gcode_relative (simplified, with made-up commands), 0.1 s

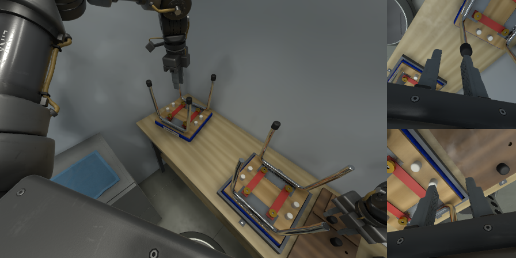R 352 -365 196, 0 1 -100, -79 -62 0, 40. L 601 250 410, 0 -1 -100, 100 -2 0, 29. Base. Camera 123 25 752, 61 21 -76, 32 -95 0

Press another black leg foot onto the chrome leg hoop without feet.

T1 G91 G1 X-1.6 Y-16.3 Z-16.9 A0.0 B0.0 C0.1 S40.4
